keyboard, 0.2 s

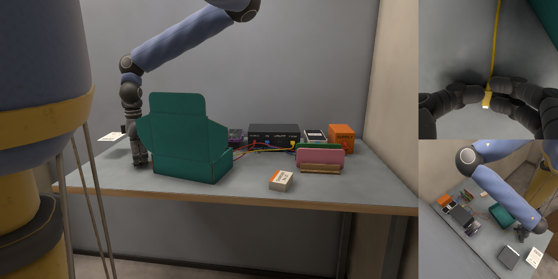R -281 396 976, 0 100 -1, 35 -1 -94, 5, tips 0 -16 159, 15 10 160, -15 13 160. Base. Camera 400, -1 31 95, 100 5 0

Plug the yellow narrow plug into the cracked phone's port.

> x5
